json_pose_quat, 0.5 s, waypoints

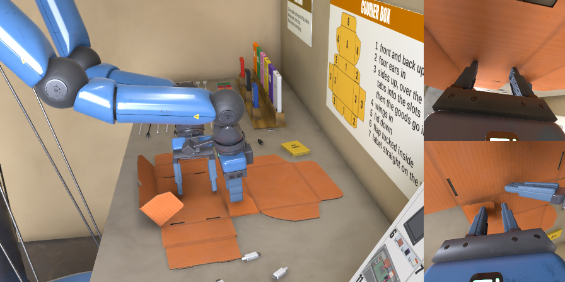R 586 -61 31, 1 22 -97, -28 94 21, 33. L 496 -35 20, 14 -53 -84, 97 25 0, 70. Base. Camera 683 -981 557, -14 91 -40, 99 12 -6
{"right": {"position": [0.586, -0.061, 0.031], "rotation": [0.023, -0.141, 0.984, 0.110], "gripper": 0.033}, "left": {"position": [0.496, -0.035, 0.020], "rotation": [0.226, 0.588, 0.757, -0.175], "gripper": 0.070}, "base": [0.000, 0.000, 0.000]}

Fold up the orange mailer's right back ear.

{"right": {"position": [0.588, -0.068, 0.031], "rotation": [0.018, -0.140, 0.984, 0.106], "gripper": 0.036}, "left": {"position": [0.497, -0.038, 0.003], "rotation": [0.223, 0.589, 0.758, -0.171]}}
